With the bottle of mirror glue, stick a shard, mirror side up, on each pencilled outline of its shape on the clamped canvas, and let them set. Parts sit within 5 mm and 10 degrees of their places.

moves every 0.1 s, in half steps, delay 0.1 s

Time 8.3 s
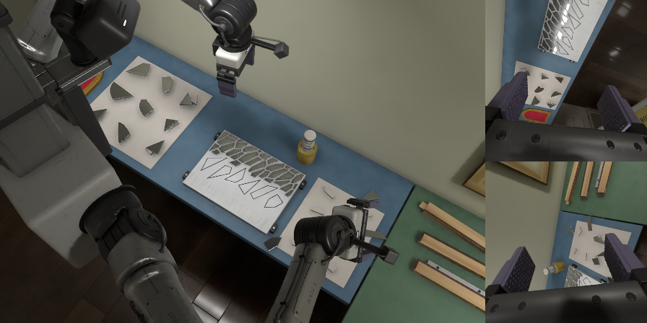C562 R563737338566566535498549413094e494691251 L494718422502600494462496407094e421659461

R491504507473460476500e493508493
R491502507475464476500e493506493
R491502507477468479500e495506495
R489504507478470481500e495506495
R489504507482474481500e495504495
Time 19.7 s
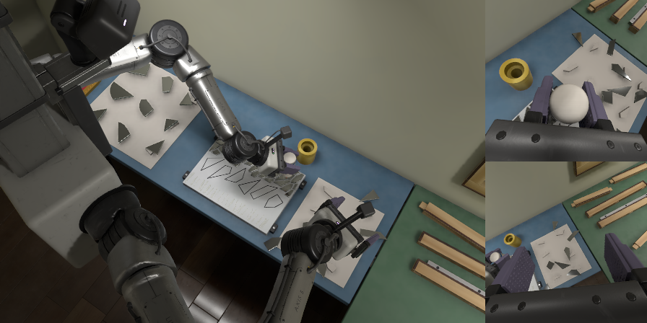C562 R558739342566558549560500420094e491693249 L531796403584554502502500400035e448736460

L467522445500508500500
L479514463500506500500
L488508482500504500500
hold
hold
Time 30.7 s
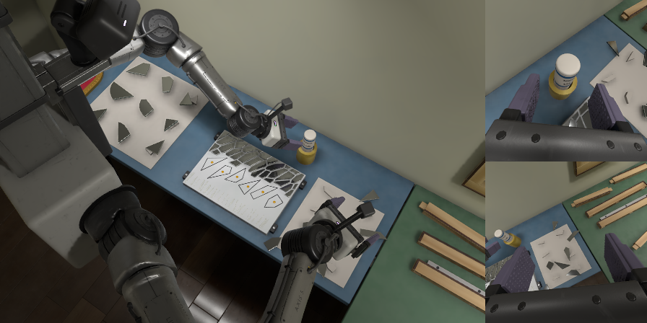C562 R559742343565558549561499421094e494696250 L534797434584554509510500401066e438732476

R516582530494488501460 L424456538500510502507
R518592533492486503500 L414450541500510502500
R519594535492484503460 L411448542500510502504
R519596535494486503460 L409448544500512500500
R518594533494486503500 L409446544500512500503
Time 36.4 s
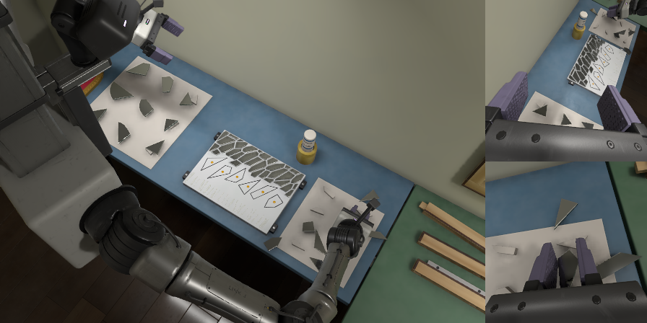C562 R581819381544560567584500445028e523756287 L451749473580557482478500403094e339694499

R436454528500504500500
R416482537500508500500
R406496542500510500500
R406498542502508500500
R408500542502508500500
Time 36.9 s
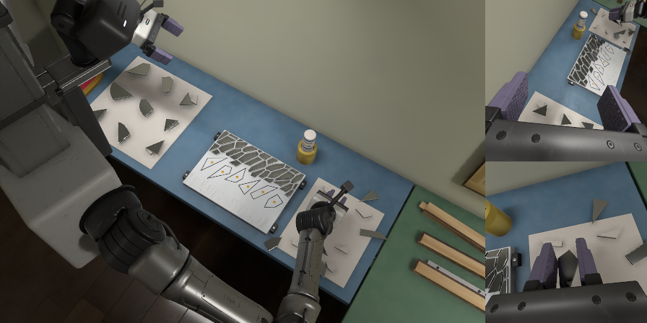C562 R559813390548560564580500440028e518764284 L451749473580557482478500403094e339694499

R406502540500508500500
R404500541500508500500
R406500542500508500500
R408502542500508500500
R406502540500508500500
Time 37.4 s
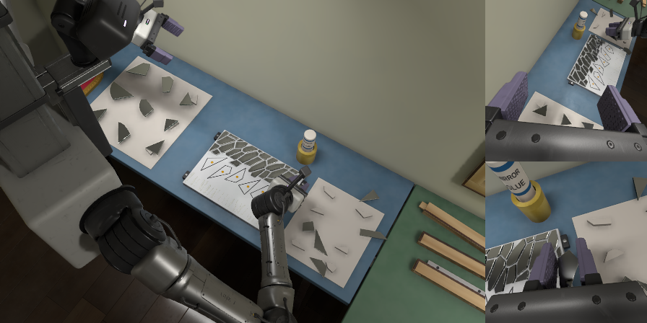C562 R533813401553560560575500434028e511779292 L451749473580557482478500403094e339694499

R406500540500508500500
R406500542500510500500
R406502542500510500500
R406500542500508500500e447560565
R406500540500508500500
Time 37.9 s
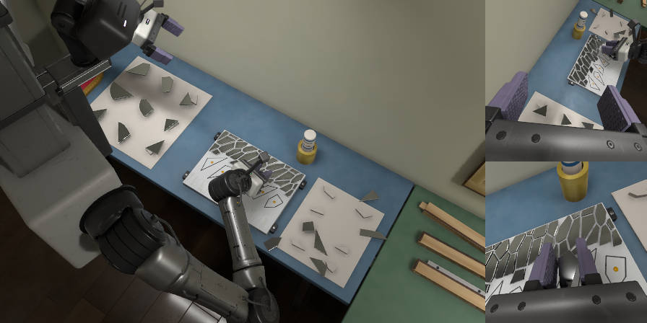C562 R508813412558560555569500428028e500795308 L451749473580557482478500403094e339694499

R406502540500508500500
R414512537500508500500
R427524530500506500500
R455534518
R483536508
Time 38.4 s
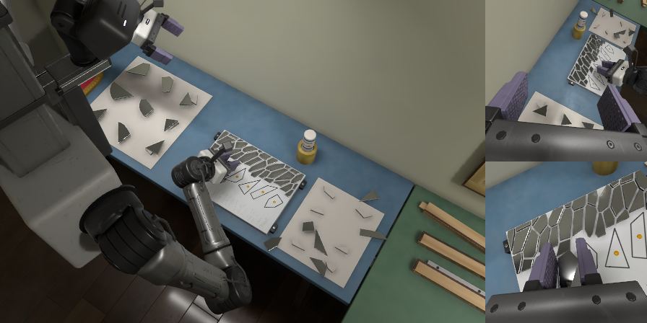C562 R487817421561560552564500423028e486806322 L451749473580557482478500403094e339694499

R498524502500500502500
hold
hold
hold
R500510498
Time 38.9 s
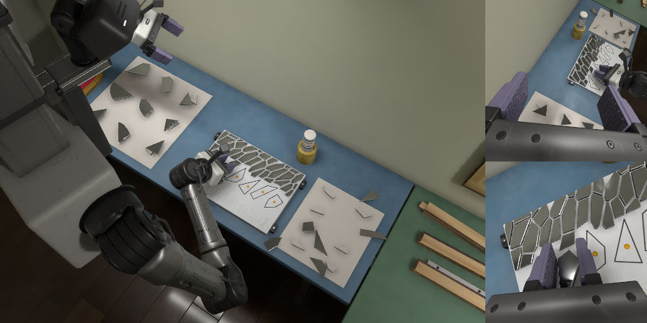C562 R486820421561560552564501423028e485806321 L451749473580557482478500403094e339694499

R500520500500502500500
R498520500
R498514500
R500508500
hold
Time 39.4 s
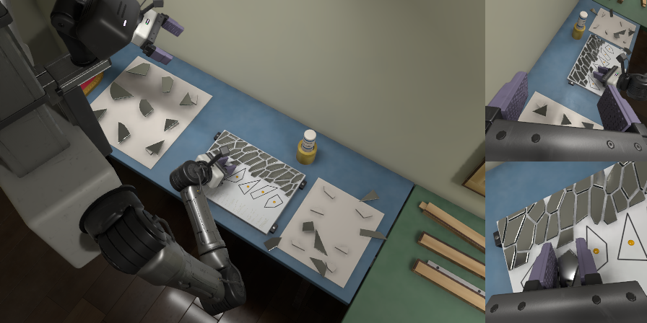C562 R486824421561560551564501423028e484806321 L451749473580557482478500403094e339694499

hold
R500500500500500498510
R500500500500500498507
R500502500500500500500
hold
hold
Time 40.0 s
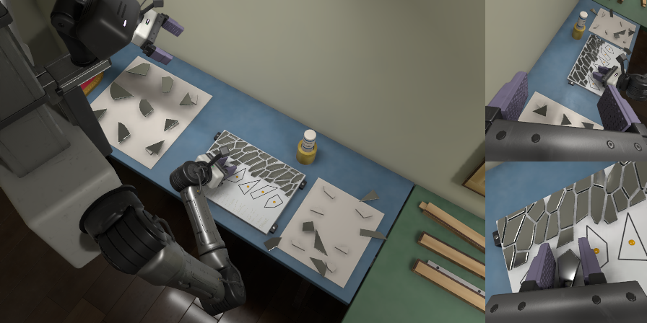C562 R486824421562560551564500423036e484806321 L451749473580557482478500403094e339694499

hold
hold
hold
R502474498
R507450495500496500503
R527444477500486500500
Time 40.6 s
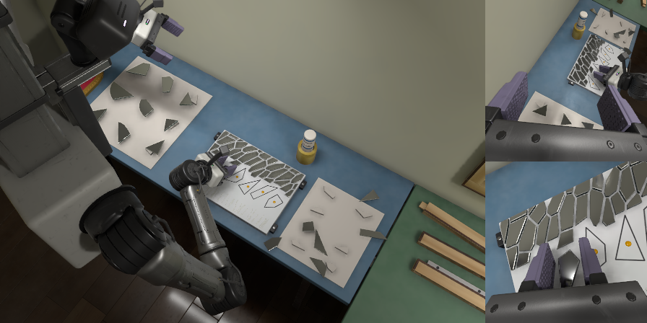C562 R487819421561560552565500424035e486806321 L451749473580557482478500403094e339694499

R552454459500474500500
R569474441500466500500
R576492434500460500500
R576500432500458500500
R576500432500458500500
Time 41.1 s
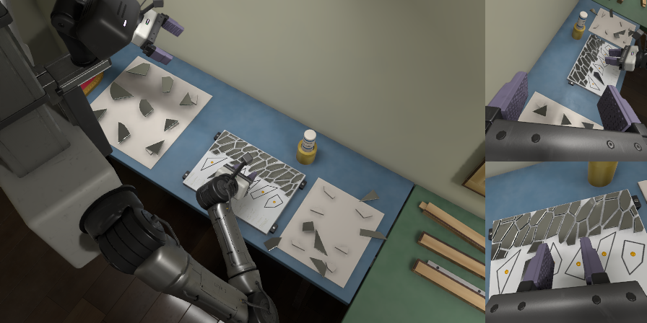C562 R504813405542560568585500448038e507785295 L451749473580557482478500403094e339694499

R576500432500460500500
R576500432500460500500
R572500433500460500500
R567500436500460500500
R549498454500472500500
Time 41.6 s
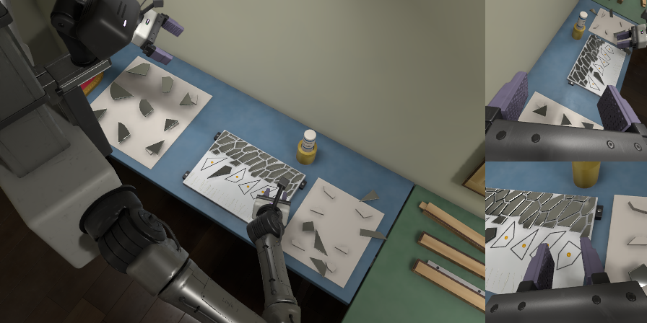C562 R524813387514561578599500483038e518753276 L451749473580557482478500403094e339694499

R530498476502486500500
R512502487502492502500
R510502489500492502500
R514498488498492500500
R514498490500492500500
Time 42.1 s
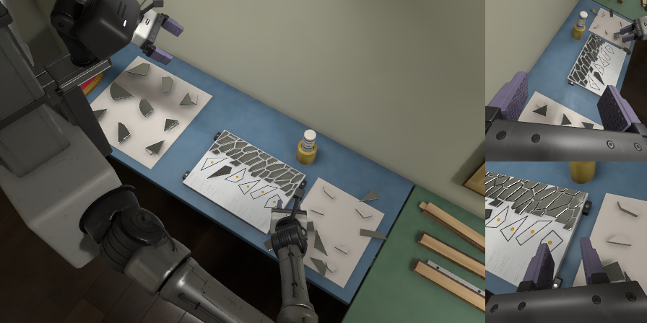C562 R530813382505560580600500493038e521743275 L451749473580557482478500403094e339694499

R509502491500490500500
R512502489500492500500
R514500490500494500500
R510502489500492502500
R514500486500492500500e529442540
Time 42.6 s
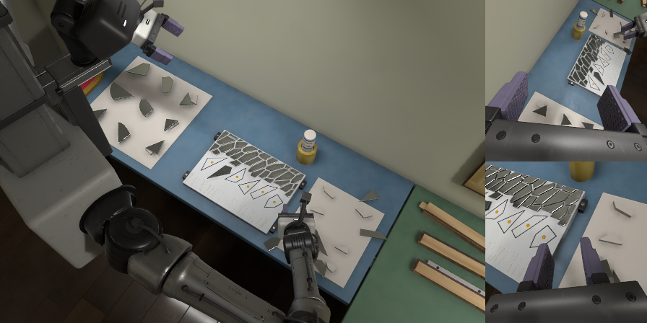C562 R533813379499560580600501501038e527732281 L451749473580557482478500403094e339694499

R527498479500492498500e519450527
R528500474498490498500e508468513
R522502473498486500500e503484506
R521500477500486500500e500490500
R523502477500486500500e500494500
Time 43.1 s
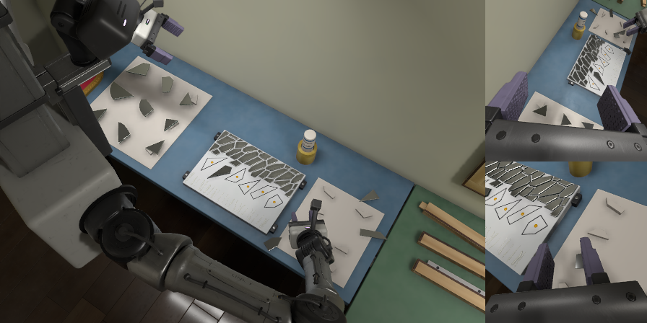C562 R540813373491560580599499511038e529724284 L451749473580557482478500403094e339693499

R526502475498486500500e498496498
R537506467498480500500e501504504
R551516452500474500500e503512508
R542530457500478500500e503532508
R519540478500488500500e503538510
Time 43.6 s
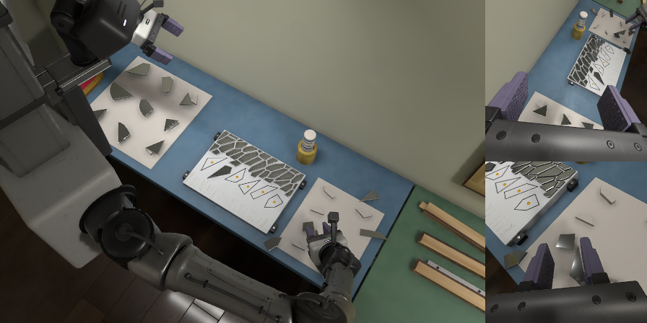C562 R550816363477560576595499530038e529726285 L451749473580557482478500403094e339693499

R503532494e501528506
R500512502500500500500
R502502500
hold
hold
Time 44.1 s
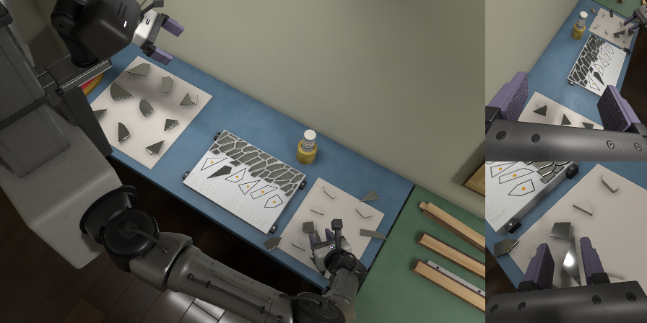C562 R551820362475560576595500531038e530730286 L451749473580557482478500403094e339693499

R500510500
R500524500e498522502
R498528500e496528499
R498526500
R500522500
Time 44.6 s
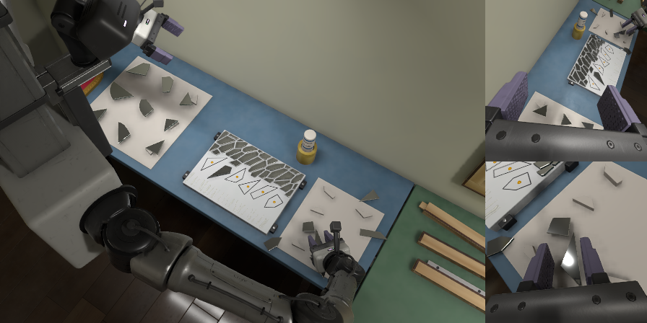C562 R550826362475560576595500531038e529735287 L451749473580557482478500403094e339693499

R502518500
R500514498
hold
hold
R500502500500500500484
hold
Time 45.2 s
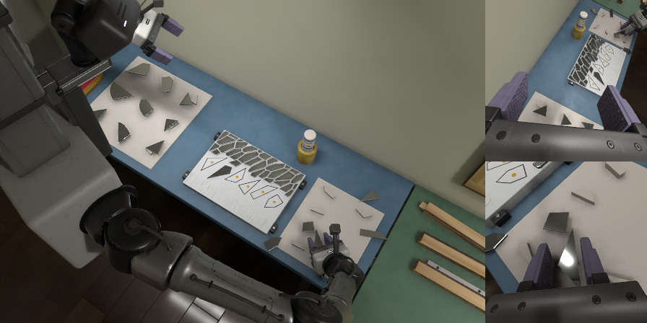C562 R551828362475560576595500531038e530736288 L451749473580557482478500403094e339693499

hold
hold
hold
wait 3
R498478502e491494479
R497452504500502500500e486480466
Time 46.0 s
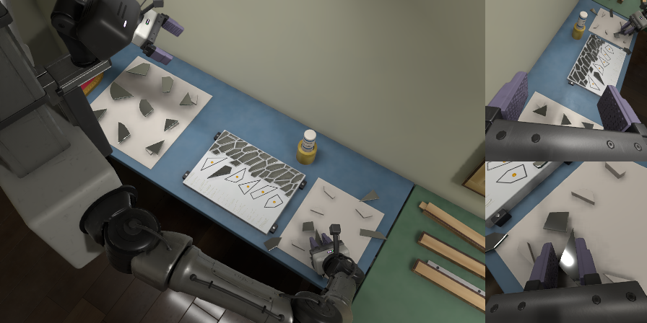C562 R550828362475560576595500531027e529736287 L451749473580557482478500403094e339693499

R488432511500508500500e485462460
R474428525500514500500e485456462
R449452546500524500500e488474472
R433480562500534500500
R429496565500536500500
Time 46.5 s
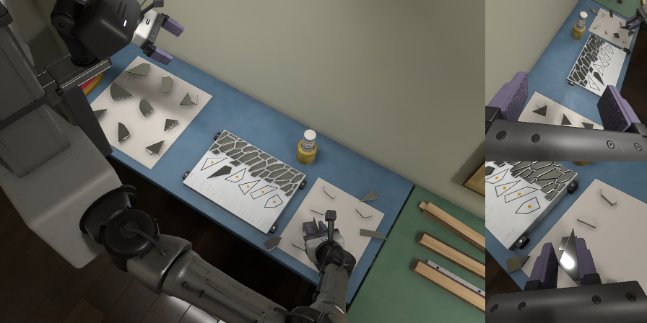C562 R543813370487560579599500517027e526729279 L451749473580557482478500403094e339693499

R433500560502534500500
R436500556500534500500
R434500556500534500500
R433500560500536500500
R431500563500538500500
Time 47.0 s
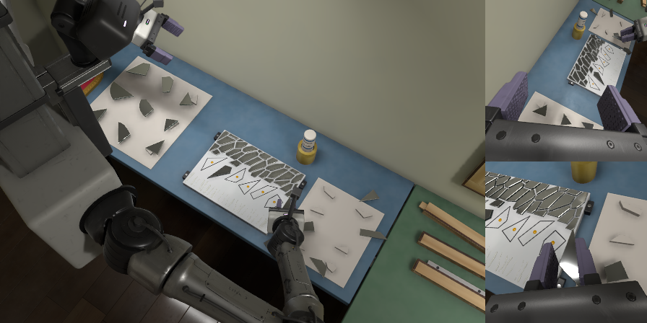C562 R524813386513560579599500484027e525743282 L451749473580557482478500403094e339693499

R429500565500540500500
R427500565500540500500
R427500565500540500500
R427500565500540498500
R425500564500540498500
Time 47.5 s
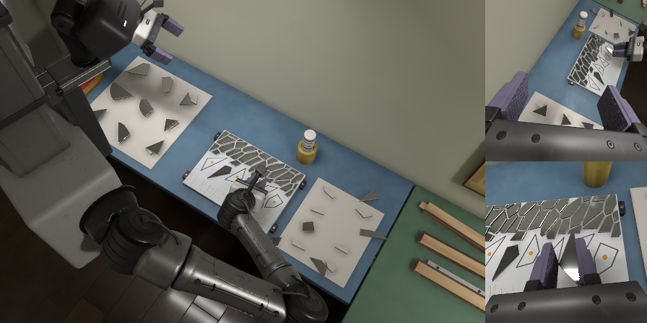C562 R504813404540560569586501450027e525767307 L451749473580557482478500402094e339693499

R425502562500540500500
R425502560500540500500
R425500560498540500500
R425504560498538500500
R432514555500534500500
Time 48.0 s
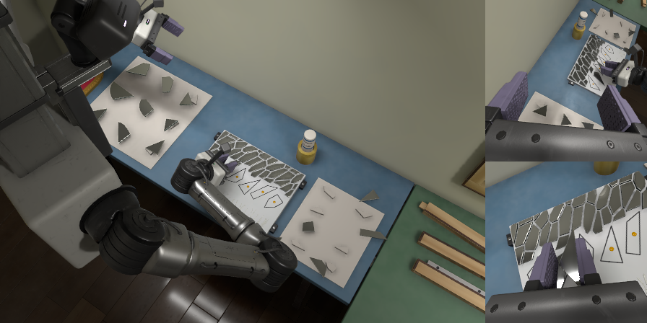C562 R483813421563560550562500421027e507789342 L451749473580557482478500402094e339693499

R448526539500526500500
R473536521500514500500
R493534505
hold
R502504500
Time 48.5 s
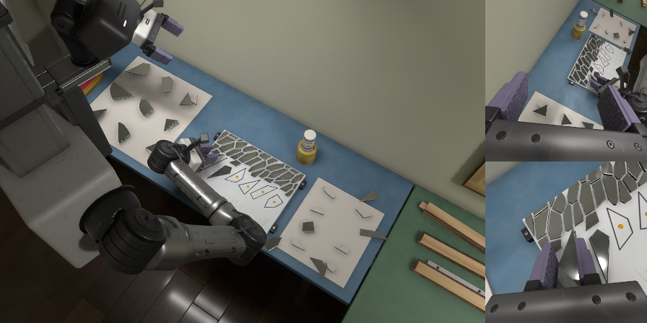C562 R474820428570560539548500413027e497795350 L451749473580557482478500403094e339693499

R500500502
hold
R500504500
R498514502
R496520501500502500500
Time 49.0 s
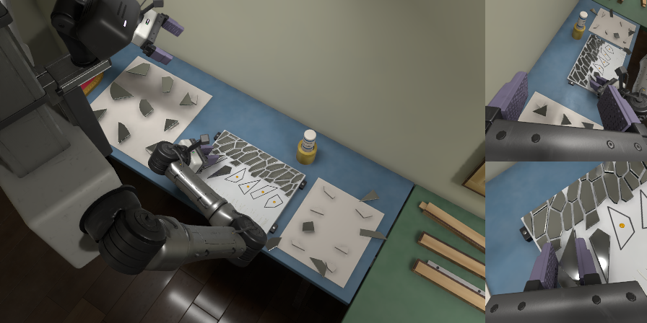C562 R474821428570560539549500413027e497796350 L451749473580557482478500403094e339693499

R496518501
R500514500
hold
hold
hold
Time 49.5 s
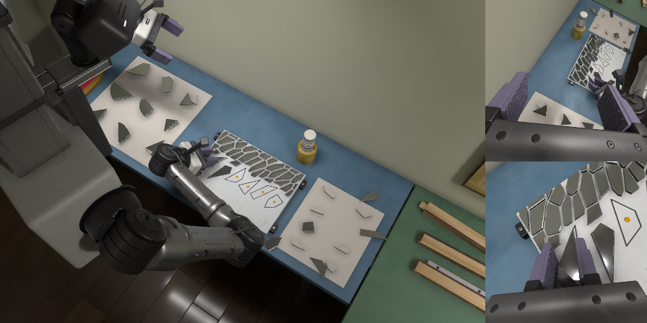C562 R473824428570560539548500412027e496796350 L451749473580557482478500403094e339693499

R500502500500500500510
R500502500500500500506
hold
hold
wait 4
R500478498
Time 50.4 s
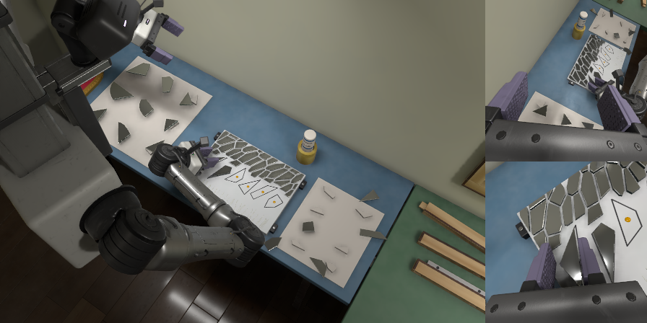C562 R473824429570560539548500412033e496796350 L451749473580557482478500403094e339693499

R503456492500496500482
R515446476500482500500
R529450453498468500500
R539470435498454498500
R545490423500446500500
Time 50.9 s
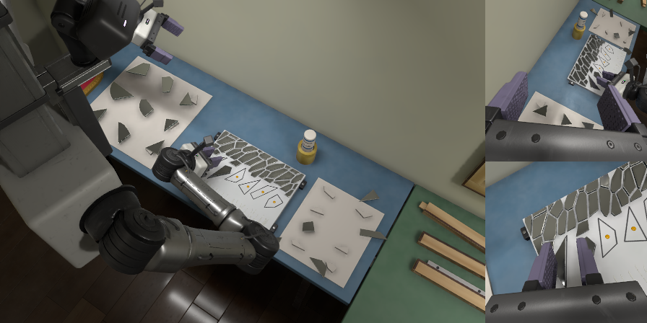C562 R478813420560560553567499425020e509788338 L451748473580557482478500403094e339693499

R544500417500444500500
R544500417500442500500
R542500417500442500500
R542500415500442500500
R542502415498442502500
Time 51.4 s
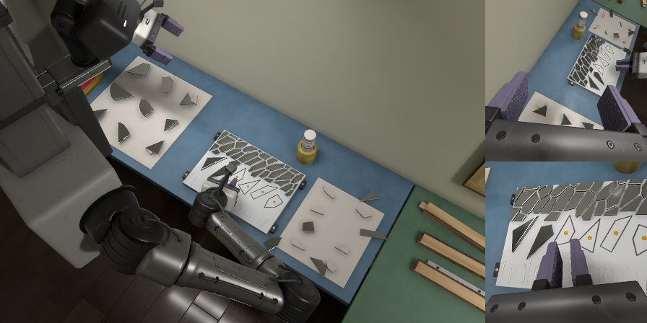C562 R490813397524560576595499470015e525761298 L451749473580557482478500403094e339693499

R542502413498442502500
R542502413500442500500
R540502415498444500500
R531500434500456502500
R525498453502468502500
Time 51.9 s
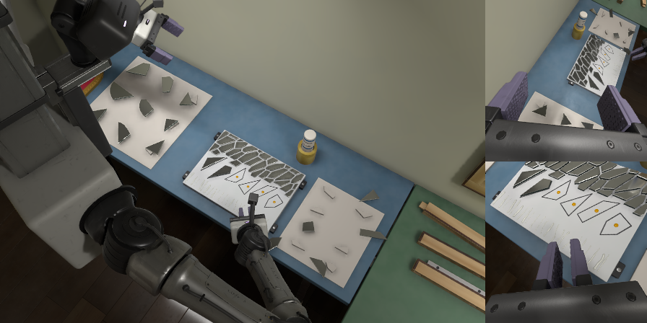C562 R501813374485561578598499520015e523735275 L451749473580557482478500403094e339693499

R519502462500472500500
R521500463500474500500
R524510455498470500500
R526526443498466500500
R519538452498472500500e493516493
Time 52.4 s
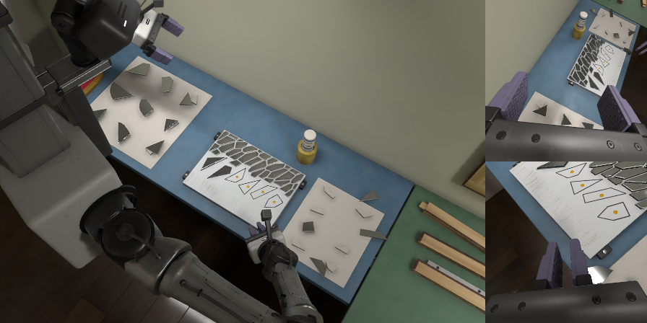C562 R507815362464561570589499546015e523726275 L451749473580557482478500403094e339693499

R509540477498486500500e498528502
R503532496
R500514502500498500500
hold
hold
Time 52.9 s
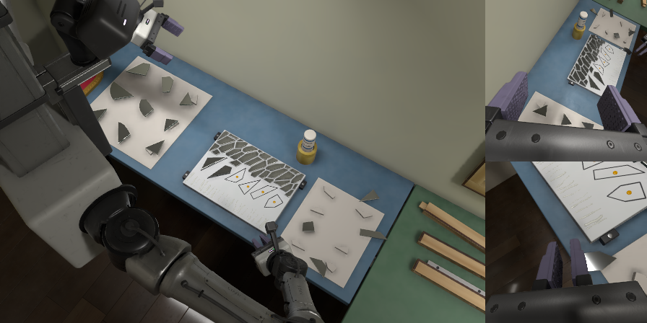C562 R508821359459562567585500553015e523730275 L451749473580557482478500403094e339693499

R500502500
R498520498
R498538498
R498538498e499532506
R502526500e496528501
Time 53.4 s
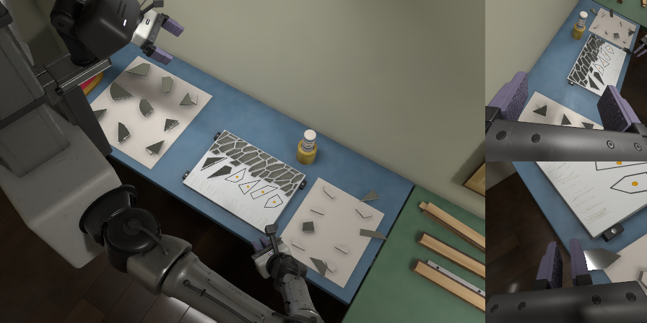C562 R508827358459562567585500553015e524735277 L451749473580557482478500403094e339693499

R508514503
R515504508
R518500513
R520500515
R518500513
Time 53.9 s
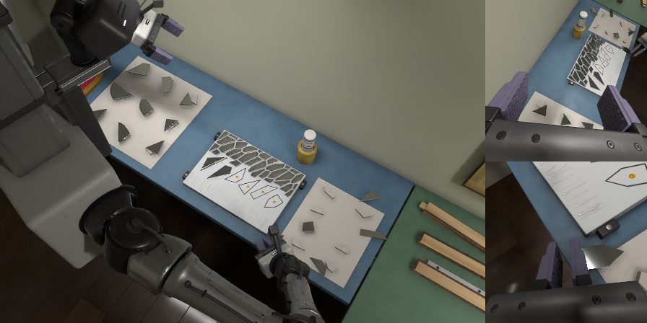C562 R511829360459562567585500553015e525737279 L451749473580557482478500403094e339693499

R515498508
R507488505
R500478500
R496472497e491488481
R498474498e489490478
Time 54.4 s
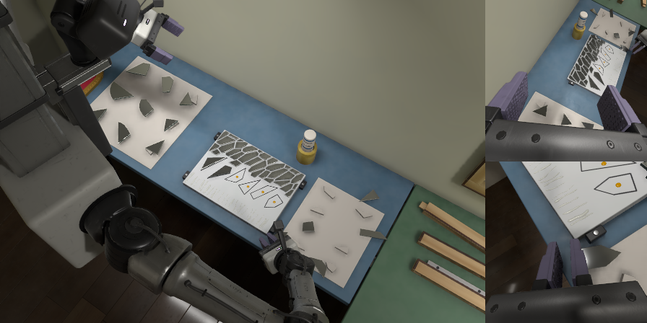C562 R513825361459562567585500552015e524735277 L451749473580557482478500403094e339693499

R498486500
hold
R500500500
hold
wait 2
R500482500
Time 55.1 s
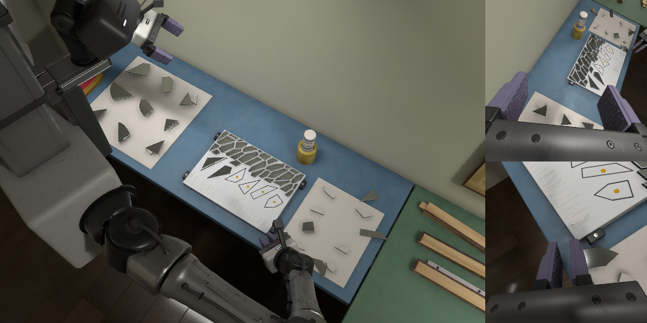C562 R513823361459562567585500552015e523734276 L451749473580557482478500403094e339693499

R504462503500500500540e489484478
R518452513500498500540
R535456525502498500540
R544484534502496500540
R540520532502496502538
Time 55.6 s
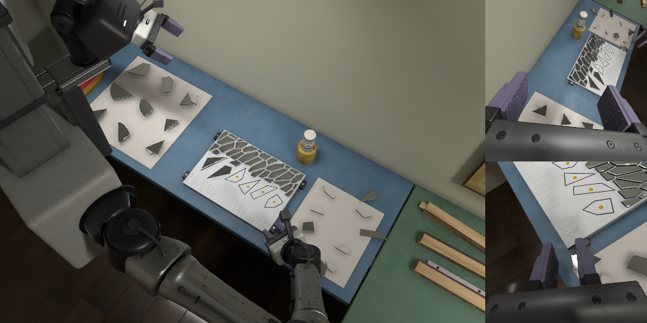C562 R519814366458561567584499554035e524732276 L451749473580557482478500403094e339693499

R524534519
R507532507500500500500
R500518500
R500506498
hold
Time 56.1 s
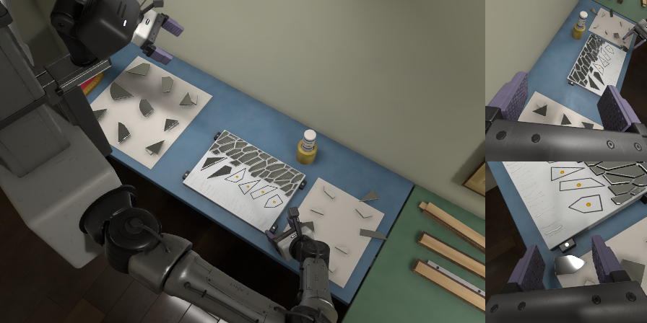C562 R522820368457561567584500555064e526735281 L451749473580557482478500403094e339693499

hold
R500514500
R500528500
R498530502
R500524500
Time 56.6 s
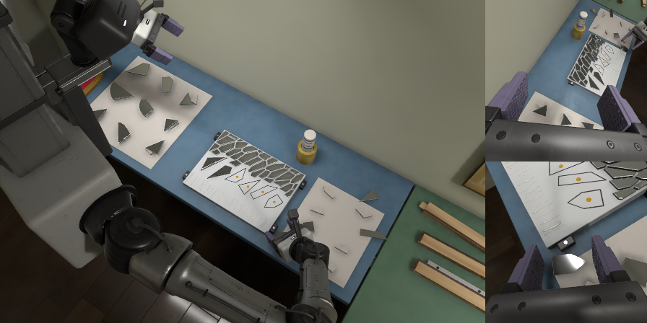C562 R522825368457561567584500555064e527738283 L451749473580557482478500403094e339693499

R500520500
R500518500
R500510500
hold
hold
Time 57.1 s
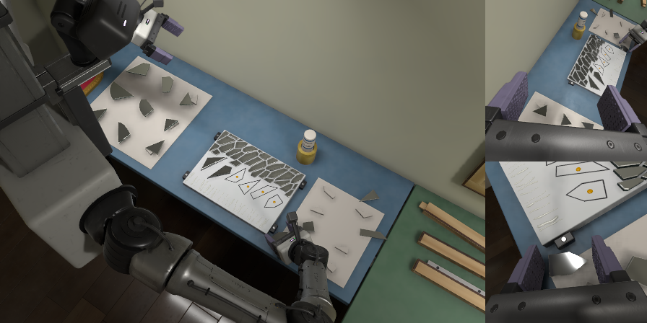C562 R522828368457561567584500555064e527740284 L451749473580557482478500403094e339693499

R500502500500500500484
hold
hold
hold
hold
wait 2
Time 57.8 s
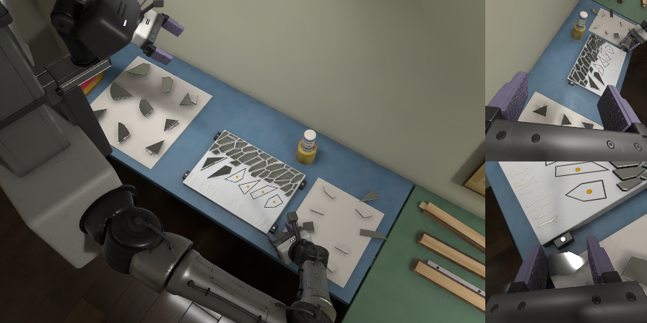C562 R523828369457560567584499555053e527741284 L451749473580557482478500403094e339693499

hold
R498478498
R498454500498502500500
R501440506500518500500
R502440514500536500500
R502456518500550500500
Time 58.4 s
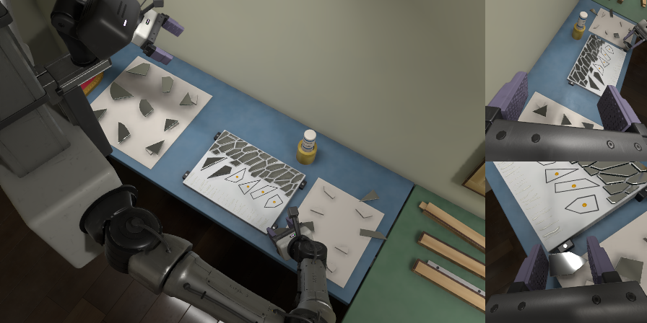C562 R523817370467561572590500543053e524734278 L451749473580557482478500403094e339693499

R503474521502558500500
R504488519502560500500
R502492516500560500500
R504496517500562500500e498516500
R504498517500562500500
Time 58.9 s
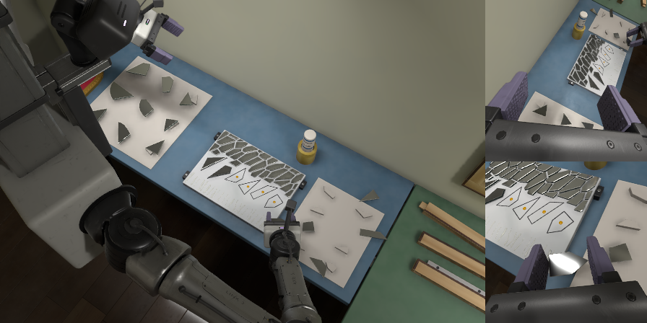C562 R523813375510561579599500488053e522734274 L451749473580557482478500403094e339693499

R504500515500560500500
R504498515500560500500
R504500513500560500500
R504500513500560498500
R504500513500562498500
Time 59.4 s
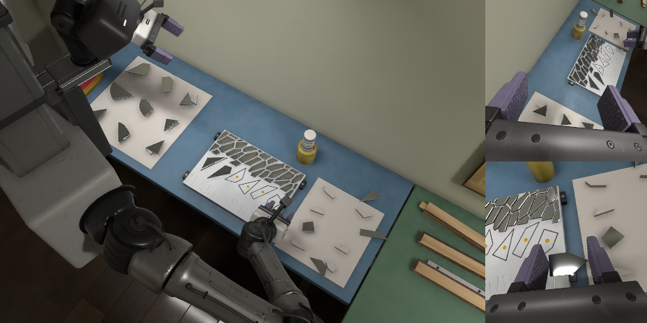C562 R524813379550561561577500436053e526744284 L451749473580557482478500402094e339693499

R503500510500562500500
R503500510500562500500
R503500510498562500500
R501500510498560500500e507546584
R501500510500560500500
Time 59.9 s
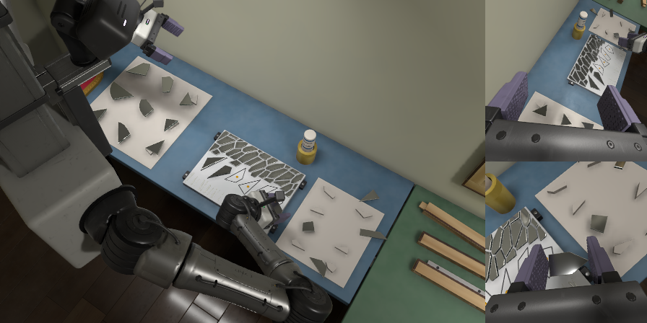C562 R524813381575561524530501405053e529758304 L451749473580557482478500402094e339693499

R501498510500562498500
R499500510498558500500
R497500508498542500500
R495500507500526500500e504498543
R495502503500518500500e531442567
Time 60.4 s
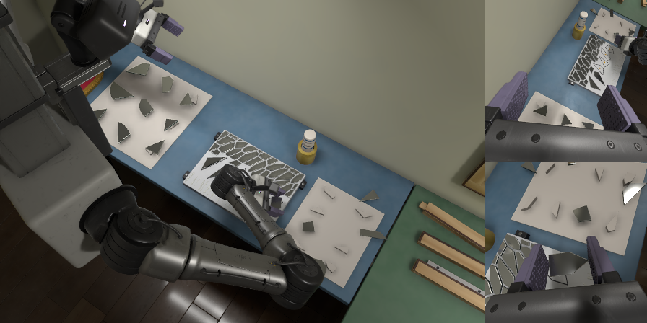C562 R523813384578561489486500401053e527766320 L451749473580557482478500403094e339693499

R504500503500518500500e537424572
R508496501500520500500e521448551
R500500500500518502500e511466540
R496502501500522502500e507466549
R497500508500540500500e505462569
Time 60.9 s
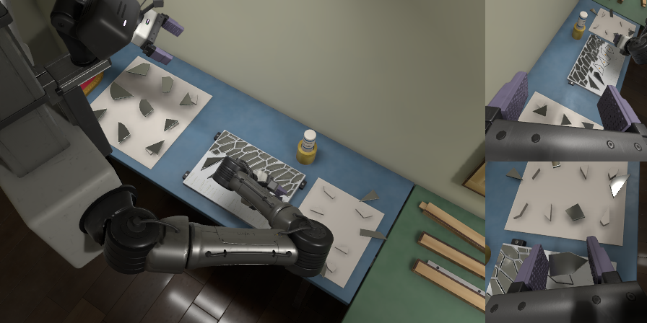C562 R523813384575561475468501405053e533751336 L451749473580557482478500403094e339693499

R496500512500554500500e498466576
R492502513500560500500e493476570
R490508511500560502500e490482559
R490516511500558502500e489486553
R492520513500550500500e488494545
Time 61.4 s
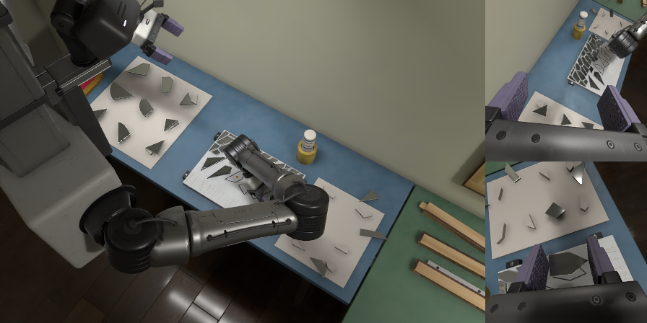C562 R522815387552561440424500435053e531745353 L451748473580557482478500402094e339693499

R493530509500532500500e487502537
R495530503500516500500e491500525
R498518500e494500515
hold
hold
